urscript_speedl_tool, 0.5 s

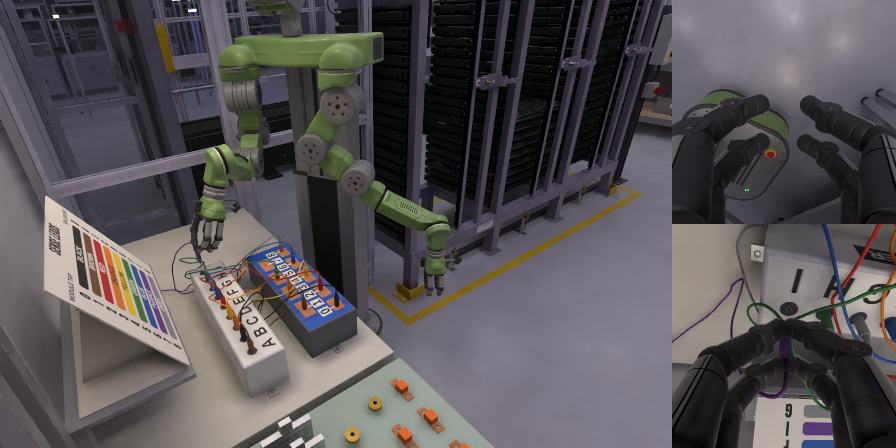R -415 590 961, -30 91 -30, 70 0 -71, 0, tips 19 -4 147, 18 7 148, -18 10 148, -18 -7 147. L 295 917 1126, 1 100 0, -5 0 -100, 24, tips 18 20 146, 18 -20 147, -18 -20 147, -18 20 147. Base. Camera 1586, -3 49 87, 100 6 0

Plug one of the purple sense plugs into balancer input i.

speedl(in_tool([0.021, 0.005, 0.039, 0.00, 0.00, 0.00]), a=5) # right
rq_move(255) # right
set_thumb([0.000, 0.000, 0.000]) # right
set_index([0.000, 0.000, 0.000]) # right
set_middle([0.000, 0.000, 0.000]) # right
set_ring([0.000, 0.000, 0.000]) # right
speedl(in_tool([0.000, 0.000, 0.000, 0.00, 0.00, 0.00]), a=5) # left
rq_move(208) # left
set_thumb([0.000, 0.000, 0.000]) # left
set_index([0.000, 0.000, 0.000]) # left
set_middle([0.000, 0.000, 0.000]) # left
set_ring([0.000, 0.000, 0.000]) # left
set_base([0.000, 0.000, 0.000])
